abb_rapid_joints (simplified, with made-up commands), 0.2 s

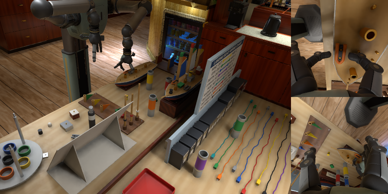R joints 131 57 -105 145 -84 29 53, 339 -239 1092, 0 0 -100, -54 84 0, 126, tips 0 -75 145, 23 74 147, 0 74 147, -23 74 147. L joints 102 5 -115 102 -65 8 0, 434 -20 901, -3 2 -100, 99 -11 -3, 40, tips 0 30 129, 23 -101 130, 0 -28 131, -23 -98 133. Torso joints 756. Base. Camera 1283 -1258 1726, -39 72 -57, 85 52 7
T_ROB_R: MoveAbsJ [131.4,56.9,-105.2,144.6,-83.7,28.9,53.3], v10, fine, tool0;
T_ROB_R: g_MoveTo 126.1;
T_ROB_R: Set_thumb [0.0,-75.3,145.1];
T_ROB_R: Set_index [23.0,73.7,146.7];
T_ROB_R: Set_middle [0.0,73.7,146.7];
T_ROB_R: Set_ring [-23.0,73.7,146.7];
T_ROB_L: MoveAbsJ [101.7,4.6,-114.5,102.4,-65.3,8.2,0.2], v10, fine, tool0;
T_ROB_L: g_MoveTo 40.3;
T_ROB_L: Set_thumb [0.0,30.1,128.7];
T_ROB_L: Set_index [23.0,-101.2,130.1];
T_ROB_L: Set_middle [0.0,-27.9,130.6];
T_ROB_L: Set_ring [-23.0,-98.4,132.9];
Set_torso [755.9];
Set_base [0.0,0.0,0.0];

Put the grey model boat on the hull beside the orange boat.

T_ROB_R: Set_index [23.0,73.6,146.8];
T_ROB_R: Set_middle [0.0,73.6,146.8];
T_ROB_R: Set_ring [-23.0,73.6,146.8];
T_ROB_L: MoveAbsJ [103.1,5.1,-113.3,103.2,-66.3,9.4,0.6], v80, fine, tool0;
T_ROB_L: g_MoveTo 40.6;
T_ROB_L: Set_thumb [0.0,30.7,129.0];
T_ROB_L: Set_index [23.0,-102.4,129.4];
T_ROB_L: Set_middle [0.0,-28.0,130.5];
T_ROB_L: Set_ring [-23.0,-101.3,130.6];
Set_base [0.0,-0.1,0.0];
